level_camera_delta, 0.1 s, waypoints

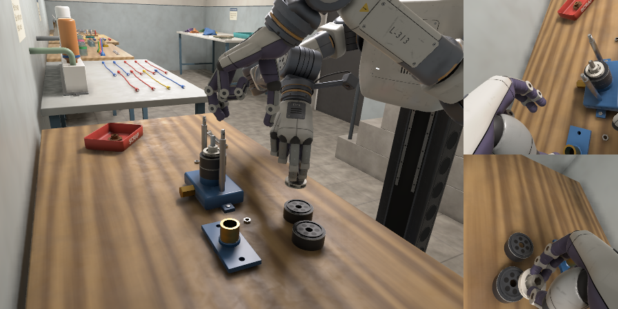R 135 283 602, 0 100 -2, -19 -2 -98, 13, tips 15 33 124, 23 60 125, 6 61 124, -10 40 60, -21 39 54. L 26 148 532, 0 100 0, 91 0 -41, 64, tips 15 -7 124, 24 -86 126, 6 -86 125, -10 -40 66, -21 -39 59. Base. Camera 1136, 1 38 92, 100 -3 0

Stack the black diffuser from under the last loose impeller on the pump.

R465435532500500500488t501510497i499494498m499495498r500501498l500501499 L518523510500500500501t501500500i500500500m500500500r500500500l501500500 B500500500
